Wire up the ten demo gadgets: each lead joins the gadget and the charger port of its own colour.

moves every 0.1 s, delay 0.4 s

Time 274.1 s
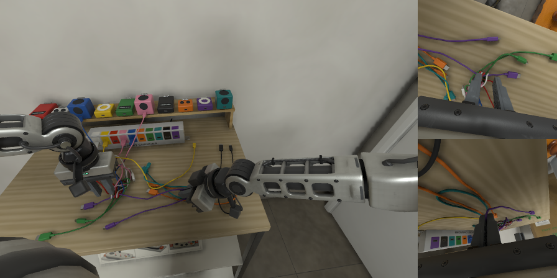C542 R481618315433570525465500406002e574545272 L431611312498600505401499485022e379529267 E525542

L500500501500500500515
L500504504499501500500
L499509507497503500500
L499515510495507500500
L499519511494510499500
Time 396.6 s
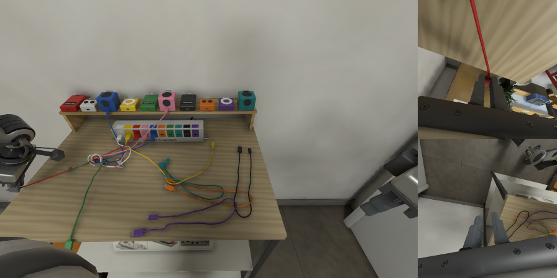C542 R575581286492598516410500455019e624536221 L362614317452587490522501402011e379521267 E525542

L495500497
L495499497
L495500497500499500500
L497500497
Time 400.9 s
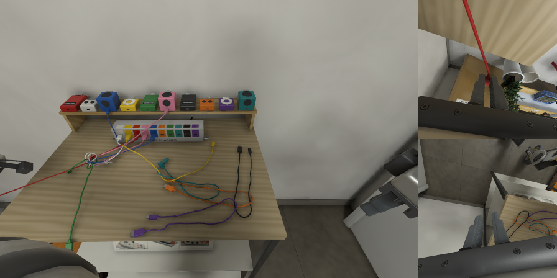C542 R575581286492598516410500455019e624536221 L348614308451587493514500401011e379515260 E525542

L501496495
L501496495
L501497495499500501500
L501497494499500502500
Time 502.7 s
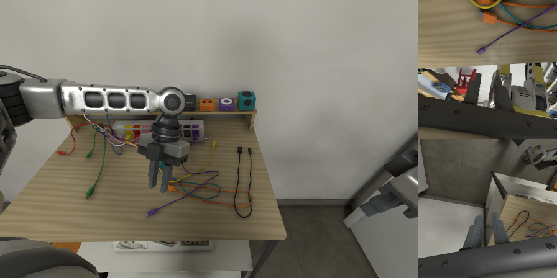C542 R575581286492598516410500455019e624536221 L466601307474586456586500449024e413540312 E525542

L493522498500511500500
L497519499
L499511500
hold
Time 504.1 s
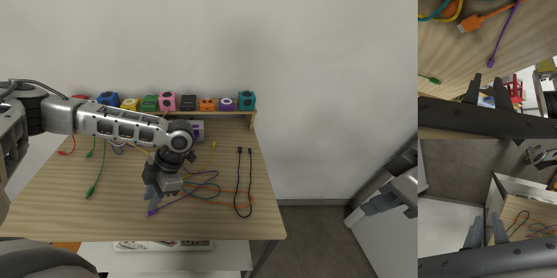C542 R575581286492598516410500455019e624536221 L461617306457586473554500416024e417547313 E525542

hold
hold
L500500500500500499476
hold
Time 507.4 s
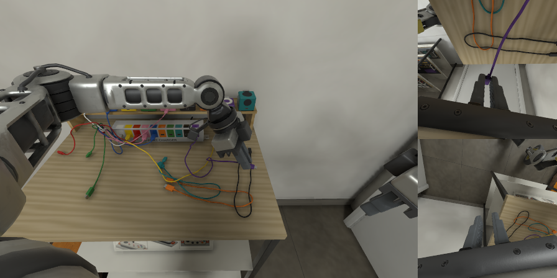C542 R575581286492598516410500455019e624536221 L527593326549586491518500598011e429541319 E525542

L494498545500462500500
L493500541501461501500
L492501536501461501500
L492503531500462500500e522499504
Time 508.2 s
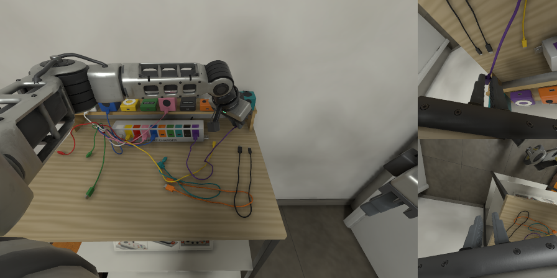C542 R575581286492598516410500455019e624536221 L523592365528587541418500558011e440538322 E525542

L495510529500484500500
L497508527
L499505520
L500502510
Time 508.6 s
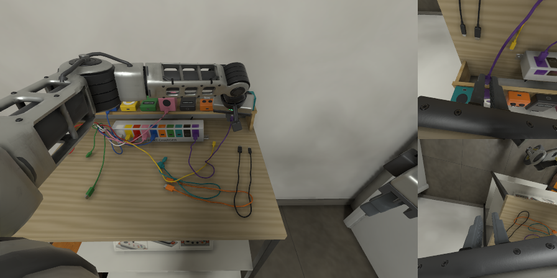C542 R575581286492598516410500455019e624536221 L519594375503587550400499508011e451539323 E525542

L500500503
hold
hold
L499498505
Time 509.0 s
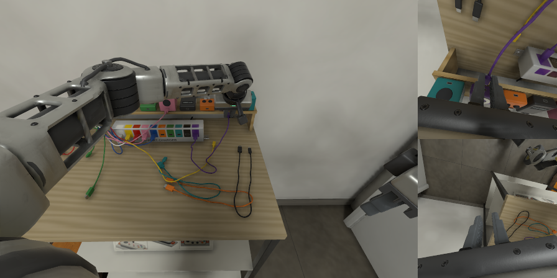C542 R575580286492598516410500455019e624536221 L518598385498587550400499499011e456541322 E525542

L498497510
L499498510
L500500507
L500500507
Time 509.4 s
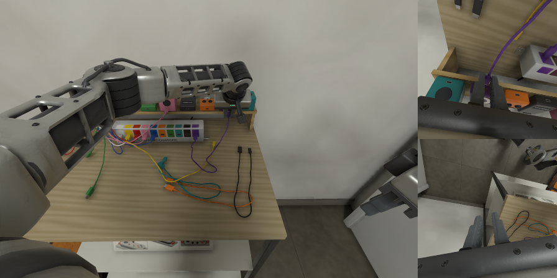C542 R575581286492598516410500455019e624536221 L518597386499586550400499499011e457541322 E525542

L500500509
L499501511501499500500
L499501514
L499501515
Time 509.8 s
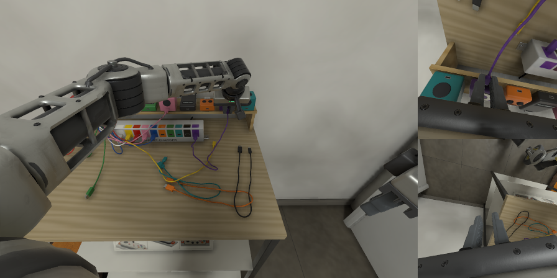C542 R575580286492598516410500455019e624536221 L517597389499587549400499499011e459541322 E525542

L499501513
hold
hold
hold
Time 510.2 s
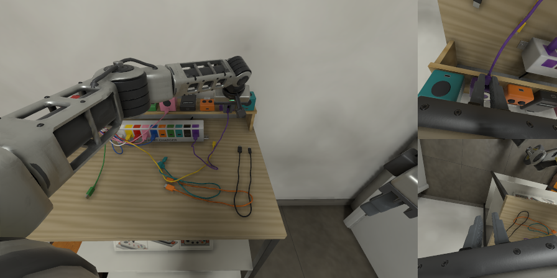C542 R575580286492598516410500455019e624536222 L518597391498588548400499498011e461541322 E525542

L499502508
L499503503
L499504501
L499503500
hold
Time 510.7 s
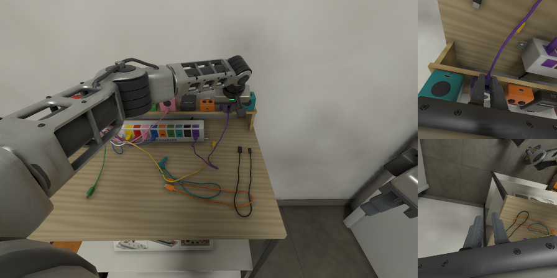C542 R575580286492598516410500455019e624536222 L518597391498588548400499498011e461541322 E525542

L499503500500500500500
hold
hold
L499503501499500500513
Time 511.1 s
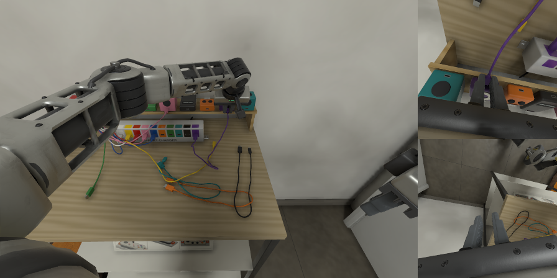C542 R575581286492598516410500455019e624536221 L517597390499586550400499498011e459541322 E525542

L499504502
L500501501
L500495498
L500487492e494490502
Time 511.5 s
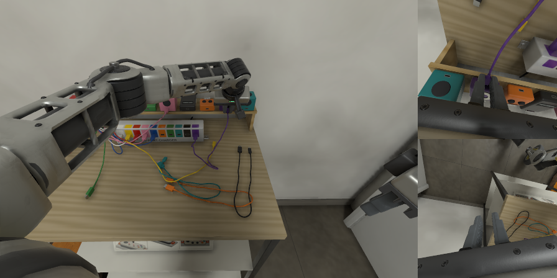C542 R575581286492598516410500455019e624536221 L517597390499586551400500499013e459542322 E525542

L501481486500502500500
L501480475497512501500
L499484465493523501500
L490494459491529501500
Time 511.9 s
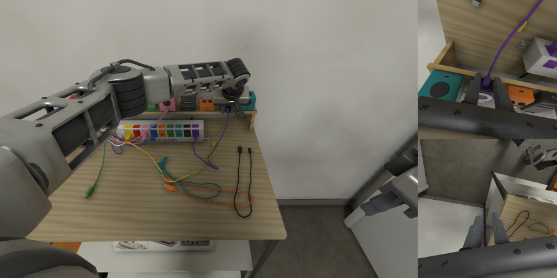C542 R575581286492598516410500455019e624536221 L517596390499587550400500499024e458540322 E525542

L480504457491531502500
L471511457492530503500e449501491
L465513458493527503500e451500488
L463514459494525504500e454501485
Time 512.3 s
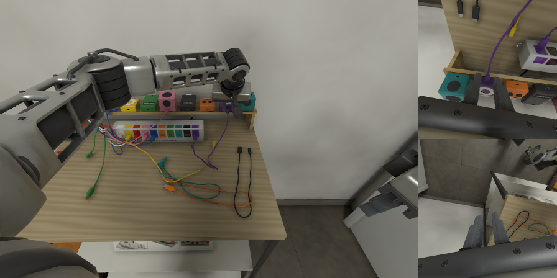C542 R575581286492598516410500455019e624536221 L517589378509589544402499521024e444537322 E525542

L462515459494524505500e458501483
L462515460495523505500
L463516461495521504500
L468520466496516503500
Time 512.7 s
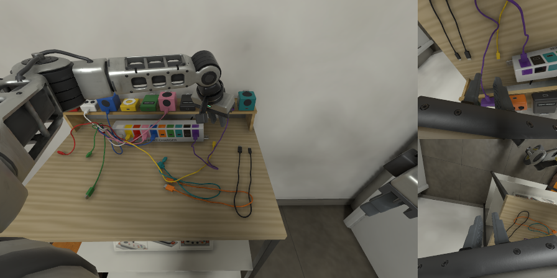C542 R575581286492598516410500455019e624536221 L504593360520594528419500559024e424537317 E525542

L475524474497511503500
L485522485499506502500
L494517494
L498510498
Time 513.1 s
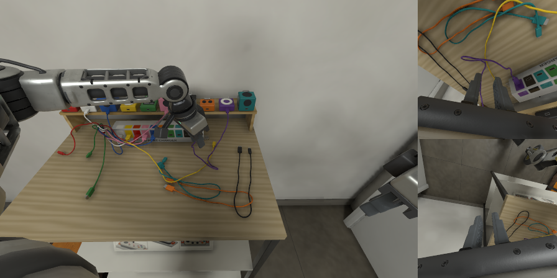C542 R575581286492598516410500455019e624536221 L488599343521597515442500582024e408538309 E525542

hold
hold
hold
L501508501500500500492
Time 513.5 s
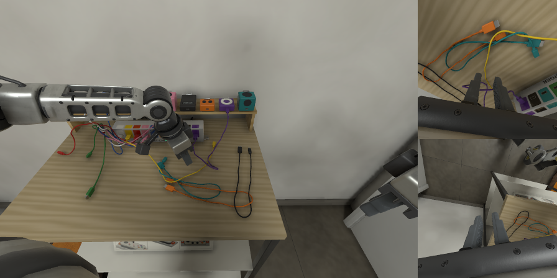C542 R575581286492598516410500455019e624536221 L483608337520597512449500586024e405540307 E525542

L502517501
L503526500
L504530501
L503529500
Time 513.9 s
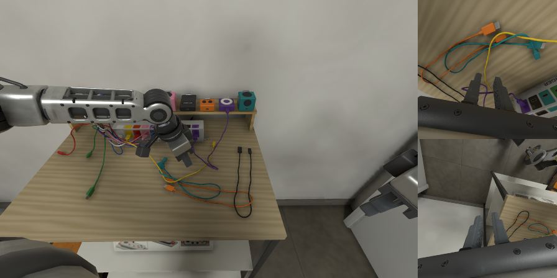C542 R575581286492598516410500455019e624536221 L483609338520597512449500586024e406541307 E525542

L502526500e508507504
L501519500
L501512500
hold
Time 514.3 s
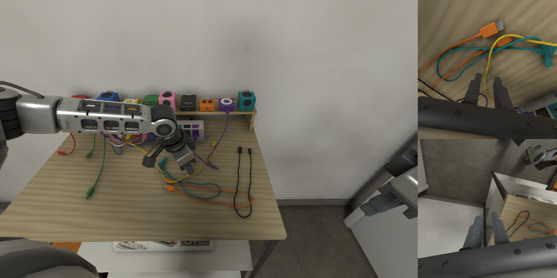C542 R575581286492598516410500455019e624536221 L484621338520597512449500586016e409545308 E525542

hold
L500506499
hold
L500506499499500500484
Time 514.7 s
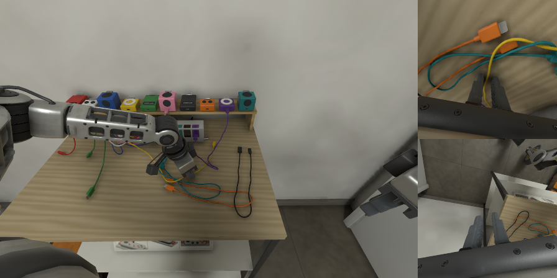C542 R575581286492598516410500455019e624536221 L485626338521597513449500586016e410546309 E525542

L500503500
L500501500
L500500499
hold
hold
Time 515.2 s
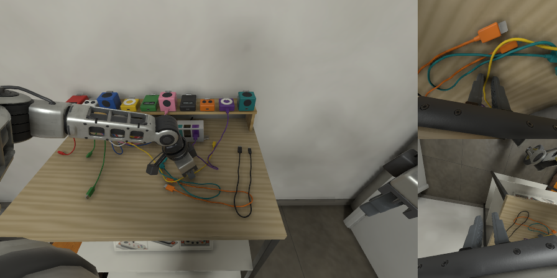C542 R575581286492598516410500455019e624536221 L485626338521597512449500586003e410546309 E525542

hold
L500500500
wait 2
L496496495500499502500
L492493489499498503500
L488491482498498503500
L485491478497498504500
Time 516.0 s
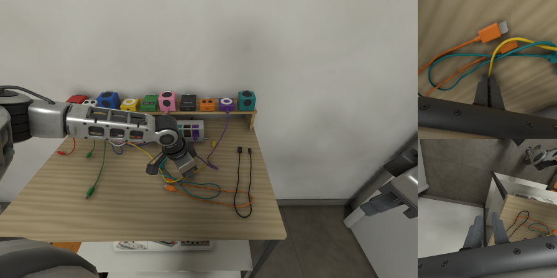C542 R575581286492598516410500455019e624536221 L485626338521597512449501586003e410546309 E525542

L482492476497498505500
L481493475497498504500
L480494476497498504500
L480495476497498504500
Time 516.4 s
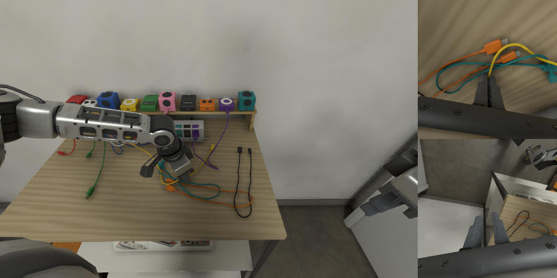C542 R575581286492598516410500455019e624536221 L480622331515598510446500584003e406544306 E525542

L479497476497498503500
L479497477498499503500
L478497478498499503500
L478498479498499502500
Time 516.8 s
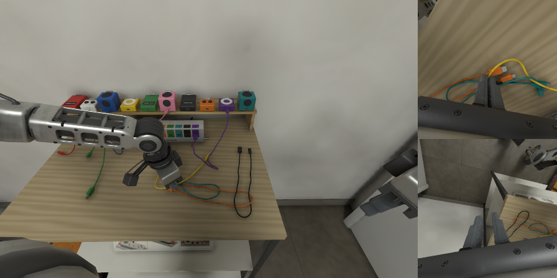C542 R575581286492598516410500455019e624536221 L472619320509599506444500583003e400542301 E525542

L480499481499499502500
L482499484499499502500
L487499489
L491500493
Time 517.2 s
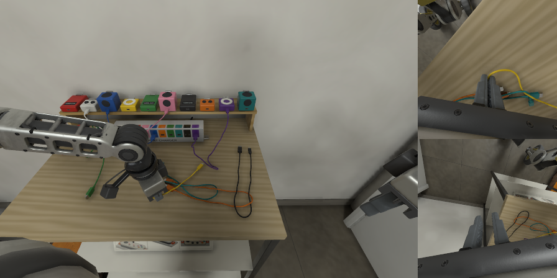C542 R575581286492598516410500455019e624536221 L462618310506600504442500582003e393539294 E525542

hold
L499500499
hold
hold
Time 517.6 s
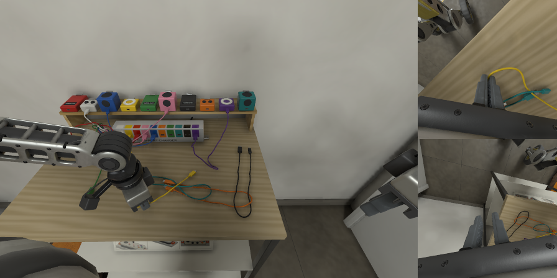C542 R575581286492598516410500455019e624536221 L456618305504600503441500581003e388537288 E525542

L502492504
L504484508
L506476512
L506471514
L504467514
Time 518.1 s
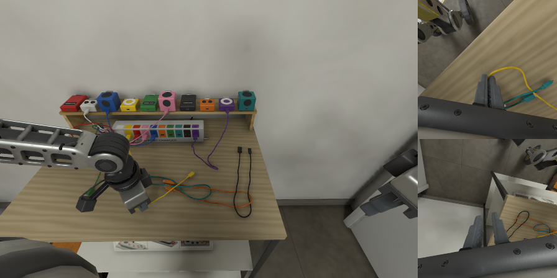C542 R575581286492598516410500455019e624536221 L456618305504600503441500581003e388537288 E525542

L501466513500501500500
L496467511500506499500
L492470509500513497500
L488475505501521496500
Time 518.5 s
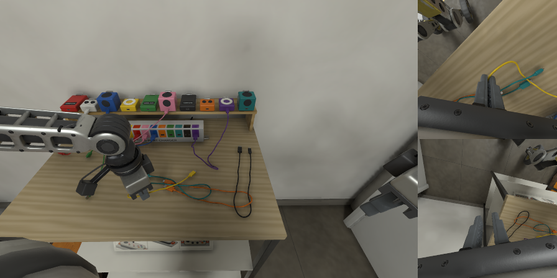C542 R575581286492598516410500455019e624536221 L458606310504600503441500581003e389535289 E525542

L486481502502526495500
L483486499501529494500
Re499500500 L480489497501529494500e487499469
L478492496501525494500e489500470
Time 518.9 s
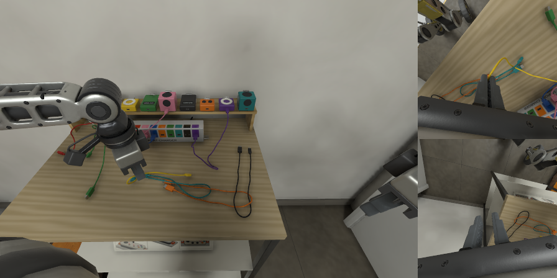C542 R575581286492598516410500455019e624536221 L456593315507600502453502588003e385532283 E525542

L478495495501521495500e490501471
L482498495501515497500
L488500496501509499500
L494500498500504500500
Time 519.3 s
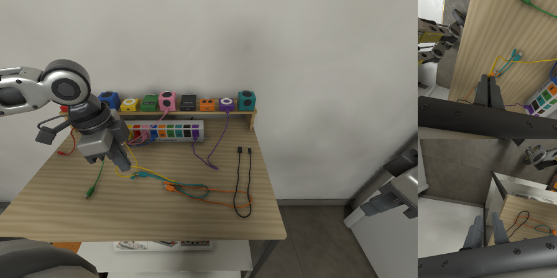C542 R575581286492598516411500455019e624536221 L448586314516599499493502600003e380531271 E525542

hold
hold
hold
hold
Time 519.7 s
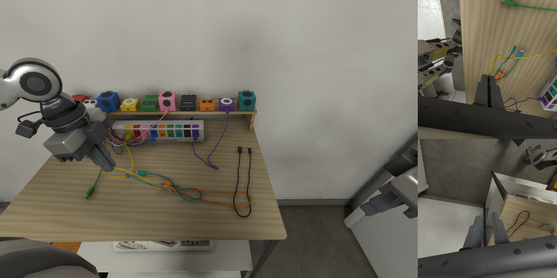C542 R575581286492598516410500455019e624536221 L441586312520598497512500599003e378531264 E525542

hold
hold
hold
hold
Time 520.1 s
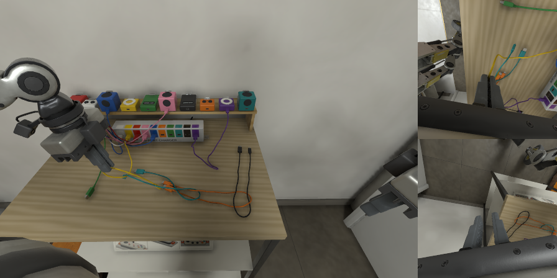C542 R575581286492598516410500455019e624536221 L441586312520598497512501599003e378531264 E525542

hold
L500497502500500494500
L500493504499500487500
L500491505497500480500
